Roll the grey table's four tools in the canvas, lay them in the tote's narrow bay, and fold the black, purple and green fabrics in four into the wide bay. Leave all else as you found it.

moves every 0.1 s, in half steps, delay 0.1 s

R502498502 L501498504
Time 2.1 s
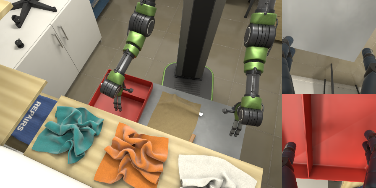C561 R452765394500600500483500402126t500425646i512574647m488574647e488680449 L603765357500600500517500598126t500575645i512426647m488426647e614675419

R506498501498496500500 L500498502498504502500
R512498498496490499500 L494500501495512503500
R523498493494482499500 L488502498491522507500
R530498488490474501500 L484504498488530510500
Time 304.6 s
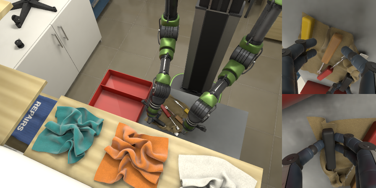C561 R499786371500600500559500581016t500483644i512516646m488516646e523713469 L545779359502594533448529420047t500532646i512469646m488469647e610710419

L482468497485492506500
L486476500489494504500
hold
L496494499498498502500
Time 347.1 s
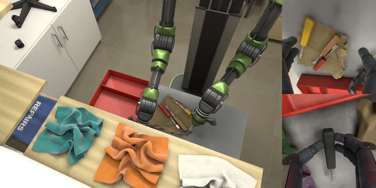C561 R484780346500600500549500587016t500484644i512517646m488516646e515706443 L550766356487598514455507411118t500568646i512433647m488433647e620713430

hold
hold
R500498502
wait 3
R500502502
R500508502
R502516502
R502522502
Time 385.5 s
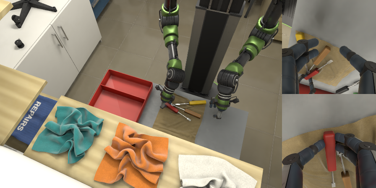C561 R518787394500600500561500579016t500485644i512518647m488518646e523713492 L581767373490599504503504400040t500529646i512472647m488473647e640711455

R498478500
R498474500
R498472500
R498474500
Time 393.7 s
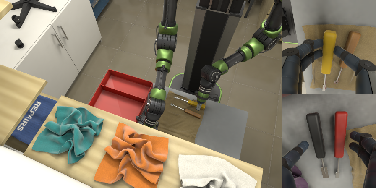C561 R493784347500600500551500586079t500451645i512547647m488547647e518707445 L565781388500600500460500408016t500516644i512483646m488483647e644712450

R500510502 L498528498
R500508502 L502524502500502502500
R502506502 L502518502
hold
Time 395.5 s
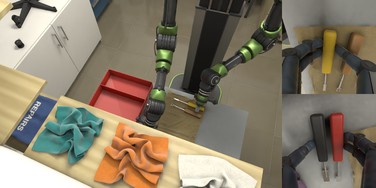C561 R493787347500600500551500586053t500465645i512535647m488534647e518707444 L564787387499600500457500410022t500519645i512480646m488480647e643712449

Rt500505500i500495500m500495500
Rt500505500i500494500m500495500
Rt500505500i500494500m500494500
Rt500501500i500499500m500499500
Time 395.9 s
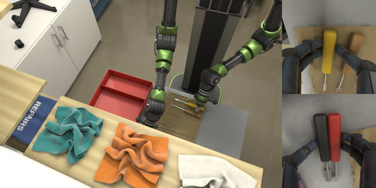C561 R493787347500600500551500586042t500470645i512530647m488529647e518707444 L564787388499600500457500410022t500519645i512480646m488480647e643712449

Rt500507498i500495498m500495498
Rt500516495i500488496m500489496
Rt500525491i500481494m500482494
Rt500525490i500480494m500480494
Rt500525491i500479494m500480494
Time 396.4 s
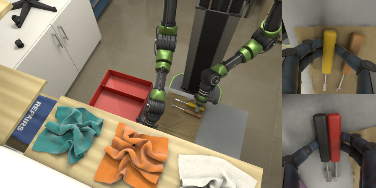C561 R493787347500600500551500586038t500472645i512528646m488528646e518707444 L564787387499600500457500410022t500519645i512480646m488480647e643712449

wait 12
Rm500479494
hold
hold
hold
hold
hold
hold
hold
hold
Rt500524492
hold
hold
hold
hold
hold
hold
hold
hold
hold
L500500502
hold
hold
L502492502
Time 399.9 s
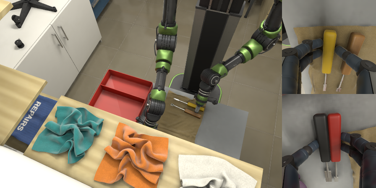C561 R493787347499600500551500586038t500473644i512528646m488528646e518707444 L564787388499600500457500410022t500519645i512480646m488480647e643712449

L502482502m500499500
L502470502t500501500i500499500
L500464502
L502468502t500502501
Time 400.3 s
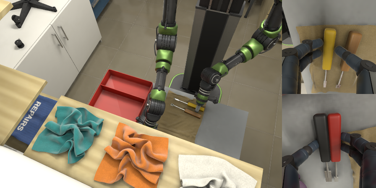C561 R493787347499600500551500586038t500473644i512528646m488528646e518707444 L564784388499600500457500410023t500520645i512480646m488479647e643712450

L500474502t500505501i500496500m500496500
Lt500514501i500487501m500488500
Ri500479493 L496492499t500521500i500479500m500480500
L494498497t500524500i500476500m500476500
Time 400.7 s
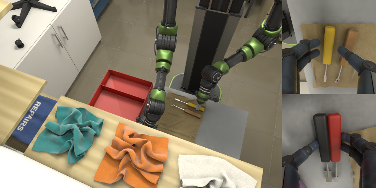C561 R493787347499600500551500586038t500473644i512528646m488528646e518707444 L564780388499600500457500410038t500528646i512473647m488473647e644712450

L492500497
L494500497
L492500497
L493500495
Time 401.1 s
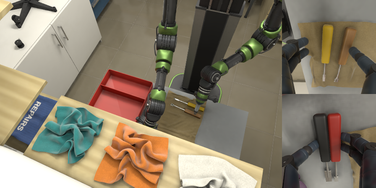C561 R493787347499600500551500586038t500473644i512528646m488528646e518707444 L563780387499600500457500410078t500548646i512453647m488453647e643712449

L493500495
L493498495
L492498497
L492500497
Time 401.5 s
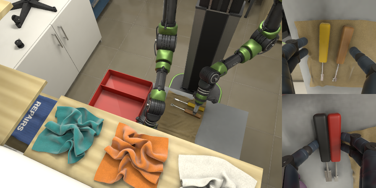C561 R493787347499600500551500586038t500473644i512528646m488527646e518707444 L561780386499600500457500410079t500549646i512453647m488452647e641712448

L492500497
L492500497
L492500497
L492500497
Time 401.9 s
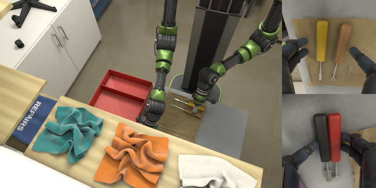C561 R493787347499600500551500586038t500473644i512528646m488527646e518707444 L560780385499600500457500410079t500549646i512453647m488452647e640712447

L492498497
L494498497
L496500497
L498500500
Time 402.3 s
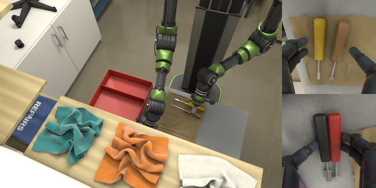C561 R493787347500600500551500586038t500473644i512528646m488527646e518707444 L559780384499600500457500410079t500549646i512453647m488452647e639713447

hold
hold
hold
hold
hold
hold
hold
hold
Rt500523492
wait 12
R502494502 L502504502
R502488502 L502510502
R502482502 L502516502
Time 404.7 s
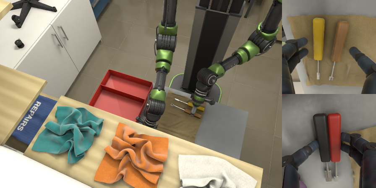C561 R493787347499600500551500586038t500473644i512528646m488527646e518707444 L558781384499600500457500410079t500549646i512453647m488452647e638713446

R500478502 L500520500
R500476502 L500522500
R500476502 L500524502
R500480500 L500520502
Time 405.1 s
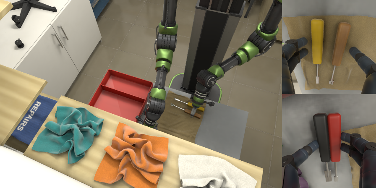C561 R493783348500600500551500586038t500473644i512528646m488527646e518707445 L558784384500600500457500410079t500549646i512453647m488452647e638713446

R502484500 L500514502
hold
hold
R500496502
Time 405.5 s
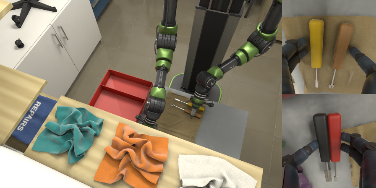C561 R493781347499600500551500586038t500473644i512528646m488527646e518707446 L558787384499600500457500410079t500549646i512453647m488452647e637713446

Lt500496500i500504500m500504500
Lt500495500i500505500
Ri500479493 Li500505500m500504500
Lt500495500i500505500m500504500
Lt500495500i500505500m500505500
Lt500495500i500505500
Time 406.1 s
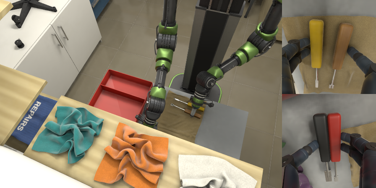C561 R493781347500600500551500586038t500473644i512528646m488527646e518707446 L558787384499600500457500410070t500544646i512457647m488456647e637713446

Lt500495500i500505500m500505500
Lt500495500i500505500m500505500
Lt500495500i500505500m500505500
Lt500495500i500505500m500505500
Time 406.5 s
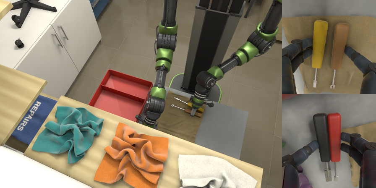C561 R493781347499600500551500586038t500473644i512528646m488527646e518707446 L558787384499600500457500410059t500538646i512463647m488461647e637713446

Lt500495500i500505500m500505500
Lt500495500i500505500m500505500
Lt500495500i500505500m500505500
Lt500499500i500505500m500506500
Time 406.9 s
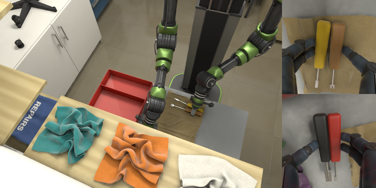C561 R493781347499600500551500586038t500473644i512528646m488527646e518707446 L558787384499600500457500410049t500533646i512468647m488466647e637713446

Li500499500m500506500
Lt500498500i500501500m500501500
Lt500490498i500505499m500504499
Lt500481495i500513497m500510497
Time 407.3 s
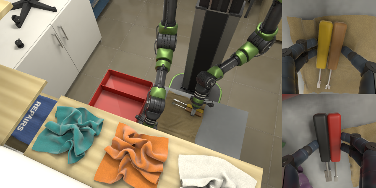C561 R493781347499600500551500586038t500473644i512528646m488527646e518707446 L558787384499600500457500410045t500532646i512470647m488470647e637713446

Lt500475490i500519494m500519494
Lt500476491i500520494m500520494
Lt500476491i500522493m500522493
Lt500477492
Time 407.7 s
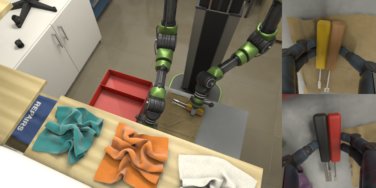C561 R493781347500600500551500586038t500473644i512528646m488527646e518707446 L558787384499600500457500410038t500526644i512471646m488471647e637713446

hold
hold
hold
Rm500479493
hold
hold
hold
hold
hold
hold
hold
hold
hold
Li500522493
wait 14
Lt500478492
hold
hold
hold
hold
hold
hold
L500500502
Li500523493
hold
hold
hold
hold
hold
hold
hold
hold
L502494500t500478493
L502490500
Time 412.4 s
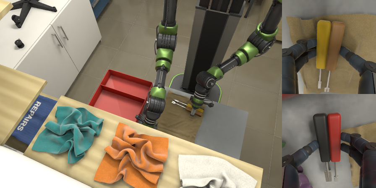C561 R493781347500600500551500586038t500473644i512528646m488527646e518707446 L558787384499600500457500410038t500526644i512472646m488471646e637713446

L500484500
L500480500t500477492i500522493
L500482500
L500486500
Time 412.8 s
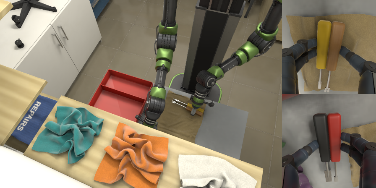C561 R493781347500600500551500586038t500473644i512528646m488527646e518707446 L558784383499600500457500410038t500527645i512472646m488471646e637713446

hold
L500494502
hold
hold
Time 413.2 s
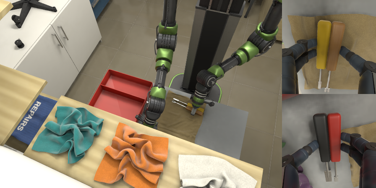C561 R493781347500600500551500586038t500473644i512528646m488527646e518707446 L558783383499600500457500410038t500527645i512472646m488471646e638713446

Rt500523493
hold
hold
hold
Rt500524492
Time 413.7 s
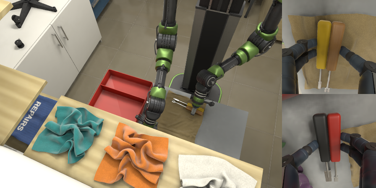C561 R493781347500600500551500586038t500472645i512527646m488527646e518707446 L558783383499600500457500410038t500527645i512472646m488471646e638713446

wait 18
L496496497500498500500
L491496491
L485496482500496500500
L481498475500494500500
L480496471500494500500
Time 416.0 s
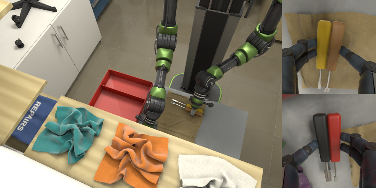C561 R493781347499600500551500586038t500472645i512527646m488527646e518707446 L556783381500600500458500409038t500527645i512472646m488471646e636713445

L480496471500494500500
L480496471500494500500
R502498502 L480500473498492500500
L483508477
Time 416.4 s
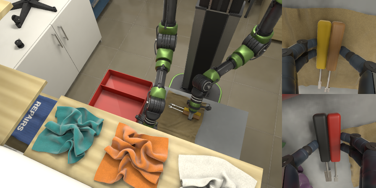C561 R493781347499600500551500586038t500472645i512527646m488527646e518707446 L553783376500600500462500408038t500527645i512472646m488471646e630714441

L488518484500496500500
L493520491500498500500
L498518498t500483495i500517495m500516496
Lt500494499i500506499m500506499
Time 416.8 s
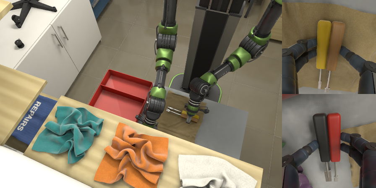C561 R493781347500600500551500586038t500472645i512527646m488527646e518707446 L550786373500600500464500407038t500527645i512472646m488471646e626714439

Lt500501500i500499500m500499500
Lt500502500i500498500m500498500
Lt500503500i500497500m500497500
Lt500503500i500496500m500496500
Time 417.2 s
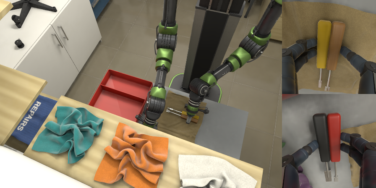C561 R493781347499600500551500586038t500472645i512527646m488527646e518707446 L550787373500600500464500407043t500529645i512470646m488469647e626714438

Lt500506500i500495500m500495500
L500500502m500497500
Li500498500
hold
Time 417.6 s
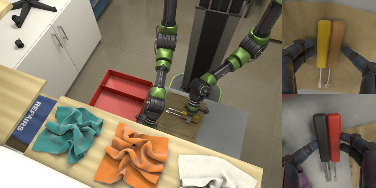C561 R493781347500600500551500586038t500472645i512527646m488527646e518707446 L550787373500600500464500407052t500535645i512466646m488465647e626714438

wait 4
L502498502
L502490502
L502480502
L504468501
L504462501
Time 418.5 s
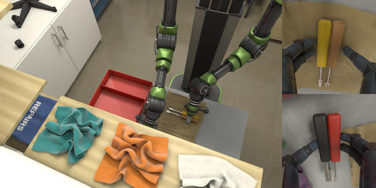C561 R493781347500600500551500586038t500472645i512527646m488527646e518707446 L550786373500600500464500407053t500535645i512465646m488465647e626714439

L504466501
L502474500
L502484500
hold
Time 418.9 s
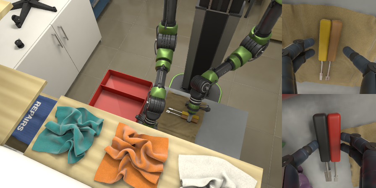C561 R493781347500600500551500586038t500472645i512527646m488527646e518707446 L551780373500600500464500407053t500535645i512465646m488465647e627714439

L500496502
hold
L500498502
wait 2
R507492507500498500500 L507496505502498500500t500503500i500497500m500497500
